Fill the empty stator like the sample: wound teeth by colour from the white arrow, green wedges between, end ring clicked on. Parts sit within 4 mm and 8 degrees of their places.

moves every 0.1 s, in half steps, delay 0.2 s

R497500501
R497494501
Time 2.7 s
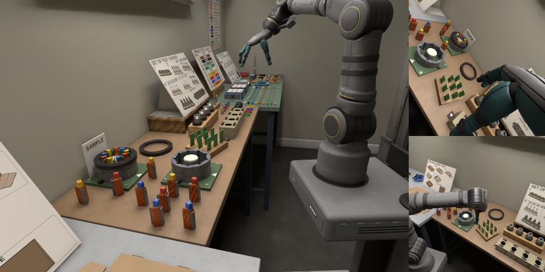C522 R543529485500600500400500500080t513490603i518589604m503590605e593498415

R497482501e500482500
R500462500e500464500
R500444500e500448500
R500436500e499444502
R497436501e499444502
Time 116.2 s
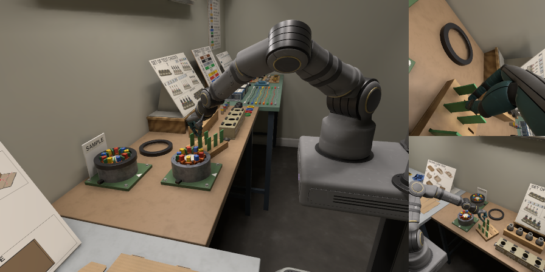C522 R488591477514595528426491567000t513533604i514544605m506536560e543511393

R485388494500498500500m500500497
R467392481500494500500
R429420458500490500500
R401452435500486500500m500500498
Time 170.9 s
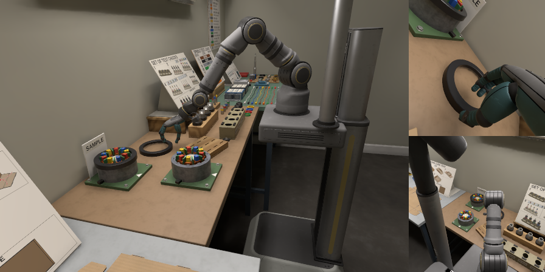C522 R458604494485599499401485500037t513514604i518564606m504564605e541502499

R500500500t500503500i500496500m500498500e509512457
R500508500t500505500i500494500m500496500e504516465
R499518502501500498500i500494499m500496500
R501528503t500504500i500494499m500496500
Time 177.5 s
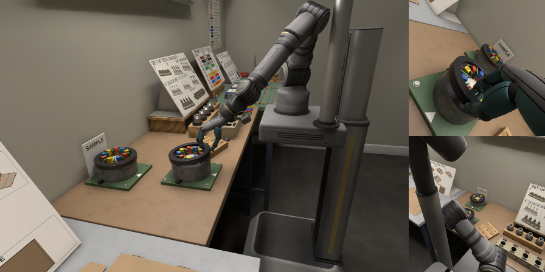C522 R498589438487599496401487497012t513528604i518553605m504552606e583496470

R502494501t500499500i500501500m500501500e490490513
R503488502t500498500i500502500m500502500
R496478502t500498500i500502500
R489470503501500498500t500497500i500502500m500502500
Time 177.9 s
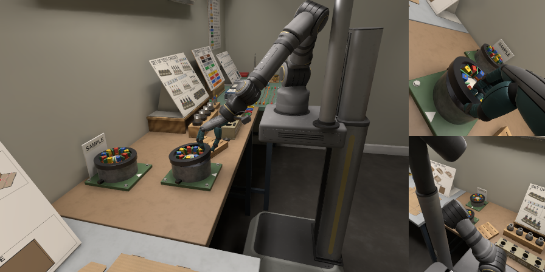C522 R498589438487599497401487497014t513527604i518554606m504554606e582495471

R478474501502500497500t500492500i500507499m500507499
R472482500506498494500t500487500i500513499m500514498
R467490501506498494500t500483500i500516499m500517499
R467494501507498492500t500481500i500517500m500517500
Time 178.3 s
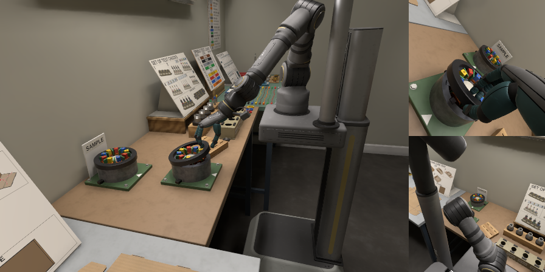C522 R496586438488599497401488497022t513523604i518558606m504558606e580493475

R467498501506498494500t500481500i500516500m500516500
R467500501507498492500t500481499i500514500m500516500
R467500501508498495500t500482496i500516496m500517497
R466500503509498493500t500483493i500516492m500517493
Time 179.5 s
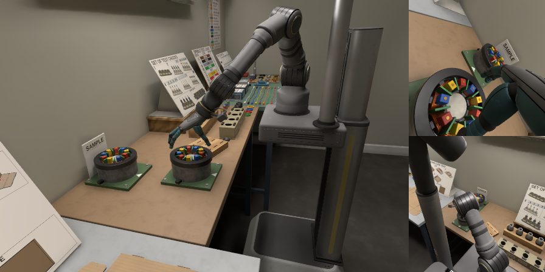C522 R482587438498600508400498494080t513479598i518600598m504600599e564497476

hold
hold
hold
R502508504495500504500
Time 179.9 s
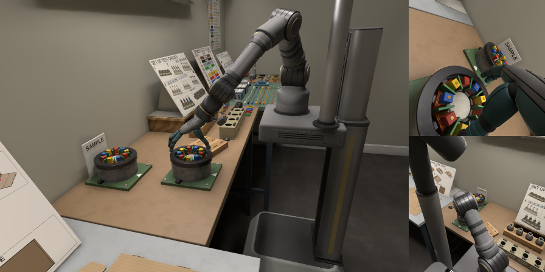C522 R482590438498600508400498494080t513479597i518600598m504600599e563498475

R505514503493500508500
R505518503493500508500
R503516502
R499512502
R496510502
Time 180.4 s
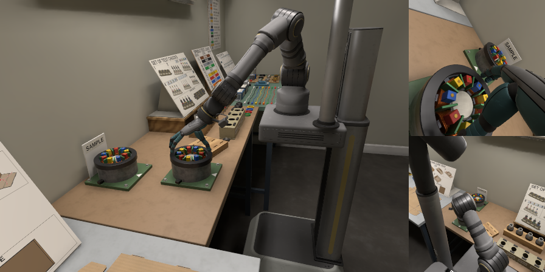C522 R483592438494600505400494494080t513478597i518600598m504600599e566499472

R497508501500500496500
R497506501501500491500
R496504502501500491500
R497500501
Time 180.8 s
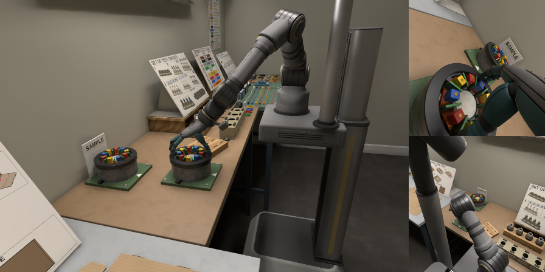C522 R483593438494600505400495494080t512478597i518600598m504600599e565500472

R499492502501500498500t501500500
R499484502
R499476502
R499474502
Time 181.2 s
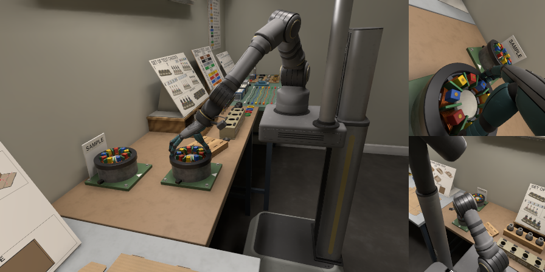C522 R482593438498600506400499494080t513478597i518600598m504601599e562500474

R501480503
hold
hold
hold
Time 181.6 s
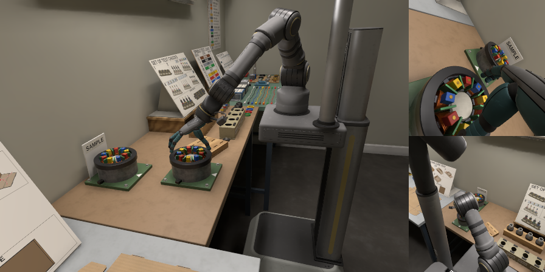C522 R482590438498600506400499494080t513478597i518600598m504601599e563498475

hold
R498512503
R496526502
R496532502
R499530502
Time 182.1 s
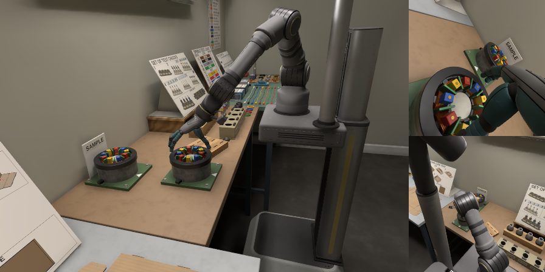C522 R482590438498600506400499494080t513478597i518600598m504601599e563498475

R501526503
R501526503
R501534503
R501540503
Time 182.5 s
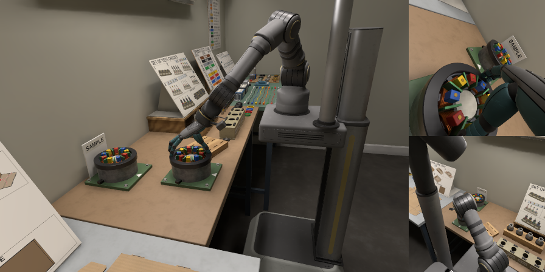C522 R482594438498600505400498494080t513478597i518600598m504601598e562500473

R501540503t500501500
R501534503
R501518503t501501501m501499503
R501498503t501502501i500499500m501502500
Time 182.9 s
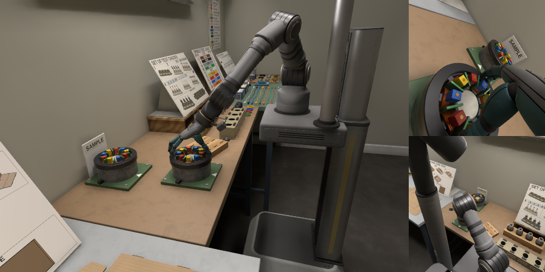C522 R482595438498600505400498494080t512478597i518600598m503601597e562501473

R501480503t501507503i500495502m501500500
R501464503t501513505i500492503m500498500
R503464502t501513505i500492503m500496501
Rt501511504i500494502
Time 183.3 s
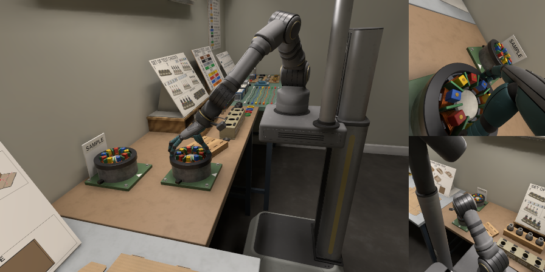C522 R482594438498600506400499494080t512479597i518599598m503602597e562500473

R501492503t500507503i500496502
Rt500488496i500509497m500502501
Rt500485494
Rm500502500
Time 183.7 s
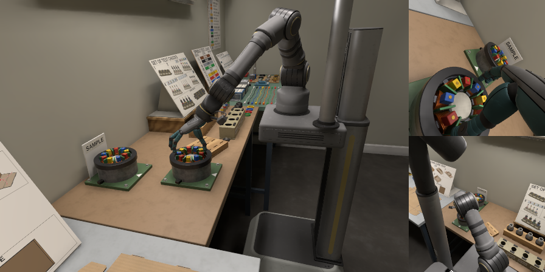C522 R483590438498600506400499494080t513493603i518590601m503598598e563498475

Re493498508
Re483496518
Re475494527
Re470494531
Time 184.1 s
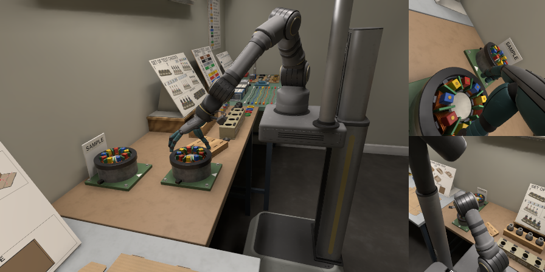C522 R482590438498600506400499494080t513479597i518600598m503601599e562498477

Re468496535
Re467498536
R508496502496500507500
R521494503492500518500e521482508
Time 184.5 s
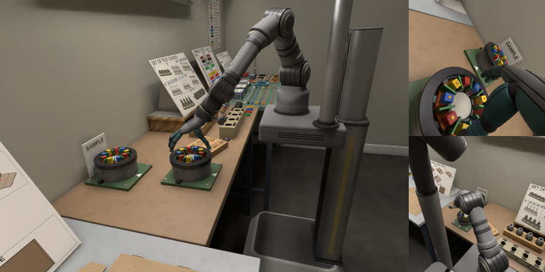C522 R483590438498600506400499494080t513478597i518600598m503601599e557497482

R538492506487498530500e550474494
R552490507484498535500
R548500505483496532500
R533514503487496525500
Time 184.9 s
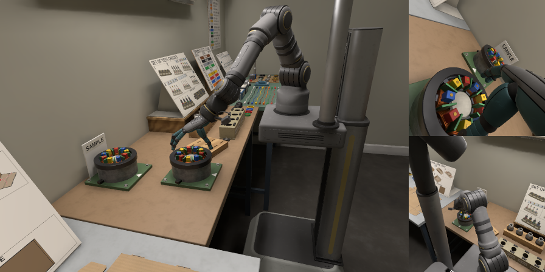C522 R485589438490599503401490494080t513478597i518600598m503601599e560495483

R515526502492498514500
R499530502
R492520502
R490508501
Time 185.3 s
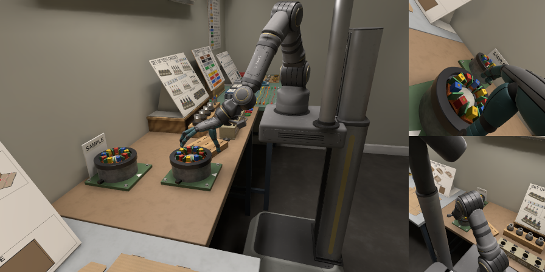C522 R491590438474597495404474493080t513478597i518600598m503601599e566493480

R492496502
R495490501
R496488502
R499492502
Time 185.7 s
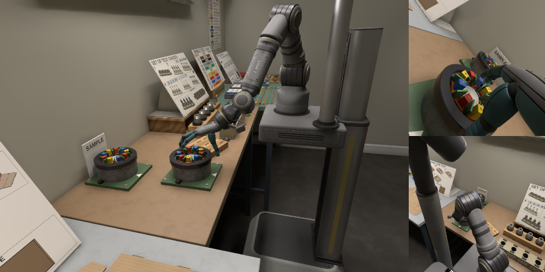C522 R490593438474596494404474494080t513478597i518600598m503601599e565495479

hold
hold
R499498502502500501500
R496498502510502506500
R495492501520504509500
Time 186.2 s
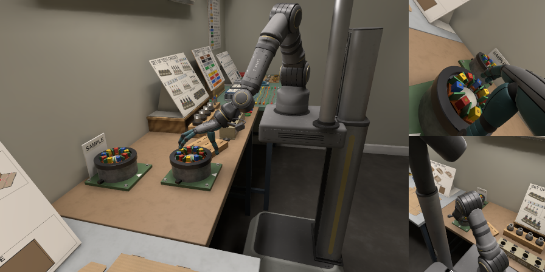C522 R489591438474596494404474494080t513478597i518600598m503601599e565494480

R495476501
R499454502504502500500
R502434504492498493500
R508422502487498487500
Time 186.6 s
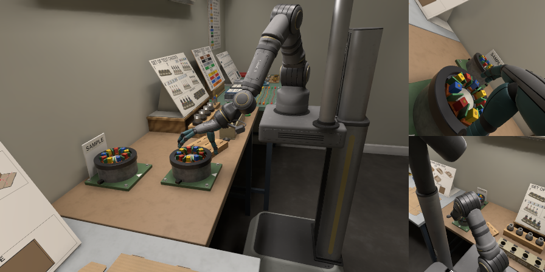C522 R488589438470595503405470493080t513478597i518600598m503601599e566494479

R523416497490498482500
R538412490495500474500
R551412484500500468500
R557416482504500465500
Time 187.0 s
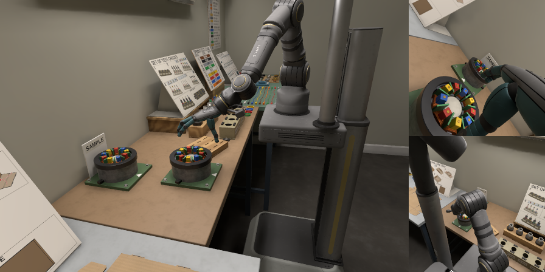C522 R490579438476597498403475494080t513478597i518600598m503601599e569489486

R552430482507498469500
R543446486505498475500
R527468493
R513484498501500491500
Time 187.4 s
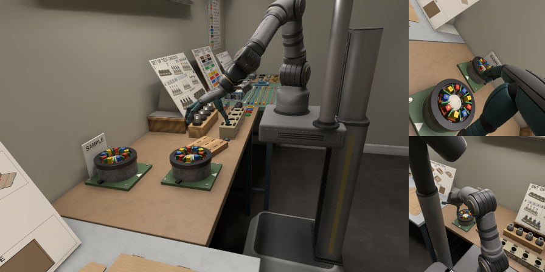C522 R499565435493600499400493494080t513478597i518600598m503601599e573484495

hold
hold
R499500502500500500500
hold
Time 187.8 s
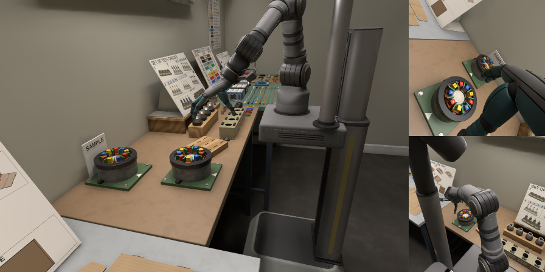C522 R503561434500600500400500493080t513478597i518600598m503601599e574484496

hold
hold
hold
hold
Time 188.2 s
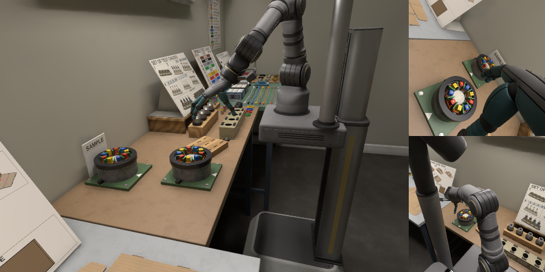C522 R503561434500600500400500493080t513478597i518600598m503601599e574484496

hold
hold
hold
hold
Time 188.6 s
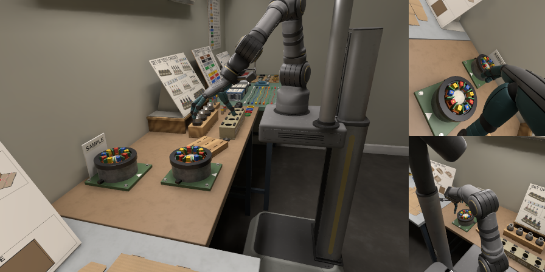C522 R503561434500600500400500493080t513478597i518600598m503601599e574484496

hold
hold
hold
hold
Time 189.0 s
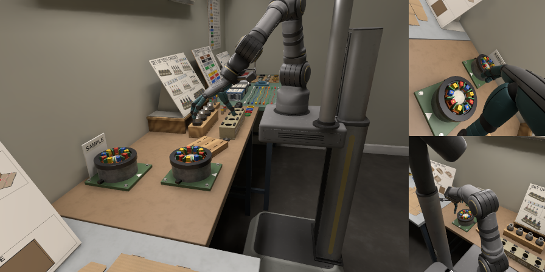C522 R503561434500600500400500493080t513478597i518600598m503601599e574484496

done
